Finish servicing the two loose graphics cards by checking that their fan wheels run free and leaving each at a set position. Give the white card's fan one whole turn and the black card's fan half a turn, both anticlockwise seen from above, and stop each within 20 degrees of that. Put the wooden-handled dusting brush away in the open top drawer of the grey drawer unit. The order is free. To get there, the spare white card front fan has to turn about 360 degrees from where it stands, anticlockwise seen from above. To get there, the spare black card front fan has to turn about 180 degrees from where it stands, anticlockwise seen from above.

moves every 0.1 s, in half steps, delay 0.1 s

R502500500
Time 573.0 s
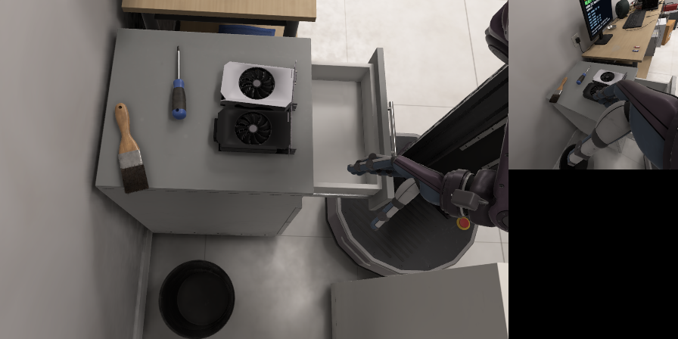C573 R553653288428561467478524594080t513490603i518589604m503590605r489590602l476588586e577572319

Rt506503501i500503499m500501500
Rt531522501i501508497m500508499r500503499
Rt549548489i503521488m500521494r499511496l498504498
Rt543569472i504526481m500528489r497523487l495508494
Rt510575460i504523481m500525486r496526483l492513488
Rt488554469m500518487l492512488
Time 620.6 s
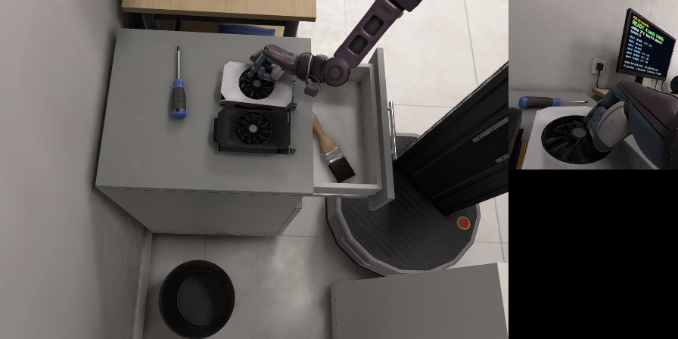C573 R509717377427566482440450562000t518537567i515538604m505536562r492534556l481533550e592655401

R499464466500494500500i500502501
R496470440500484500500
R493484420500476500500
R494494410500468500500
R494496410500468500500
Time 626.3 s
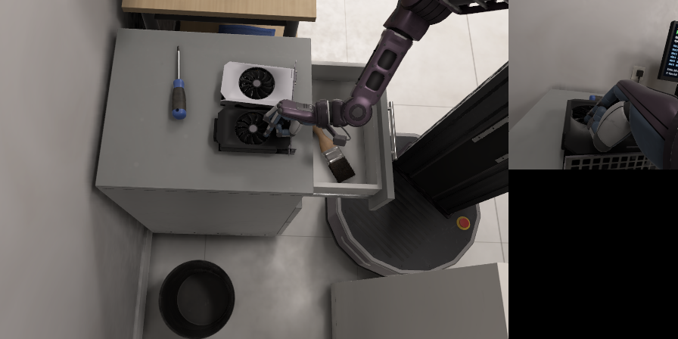C573 R520718339435566462425450543000t518537567i515539604m505536562r492534556l481533550e594663392

R502482498
R504460499i500501500
R510438501
R525420503
R541414503
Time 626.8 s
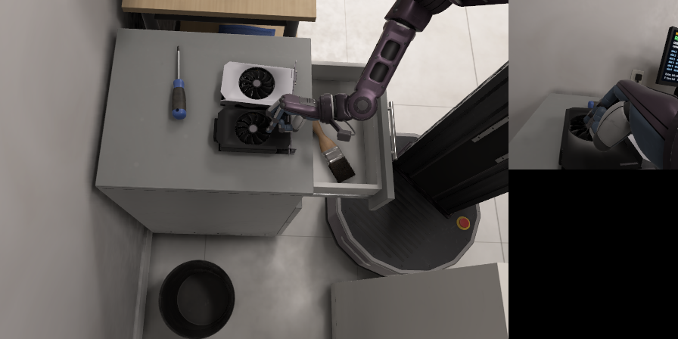C573 R521709339435566462425450543000t518537567i515538604m505536562r492534556l481533550e594661396

R549422504i500501500
R547436504
R539452503i500501500e524482525
R531464502i500501500e532492516
R522474501e528498510
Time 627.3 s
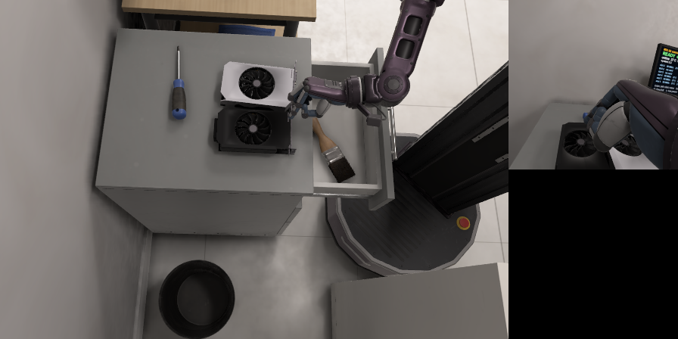C573 R531694340435566462424450542000t518537568i515537604m505536562r492534556l481533550e598653405

R514482500i500501500
hold
R502498498
hold
hold
Rt500501500
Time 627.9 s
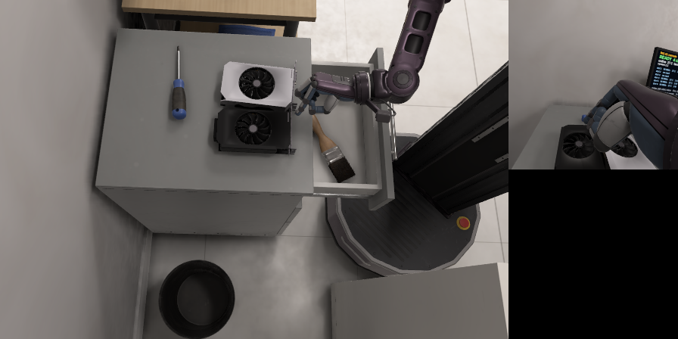C573 R533690341435566462425450543000t518536568i515537603m505536562r492534556l481533550e602653407

Rt500501507i499509503m500500505r500499501
Rt498492526i498527505m499504519r500499513l501498506
Rt496470537i500541503m499523537r499512536l500502524
Rt495455527i503541498m499542536r498539544l497524539
Rt497463511i503527496m502547522r498552532l493548532
Rt499478500i502514497m499533507r499544511l495549513
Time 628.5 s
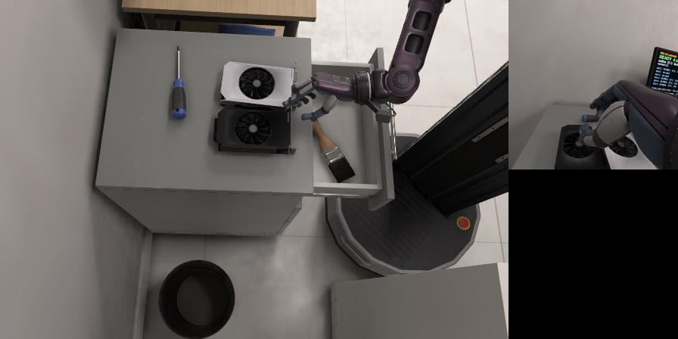C573 R533691341435566462425450543040t514512604i515575608m504555599r490544592l481534575e602653407

Rt500491498i501507498m499517500r500521500l498534496
Rr500510498l501513495
Rl501507497
hold
hold
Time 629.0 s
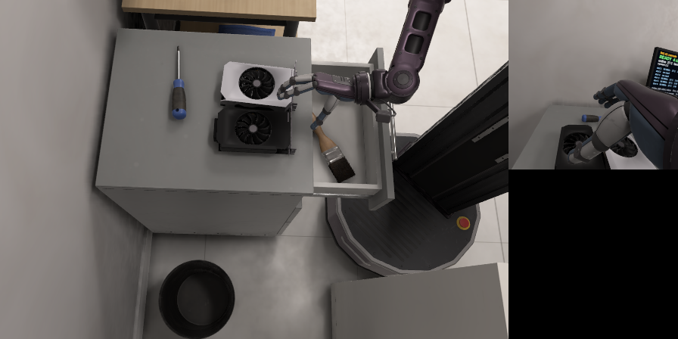C573 R533691341435566462425450543080t513490603i517589604m503590605r490589602l476586587e602653407

hold
hold
hold
hold
hold
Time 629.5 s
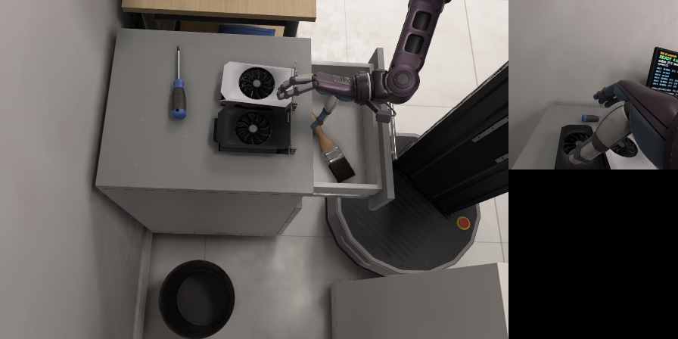C573 R533691341435566462425450543080t513490603i517589604m503590605r489590602l477586587e602653407

hold
hold
hold
hold
hold
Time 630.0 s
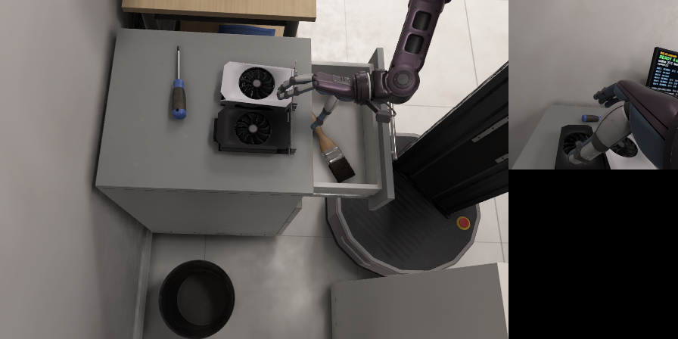C573 R533691341435566462425450543080t513490603i517589604m503590605r489590602l477587587e602653407

done
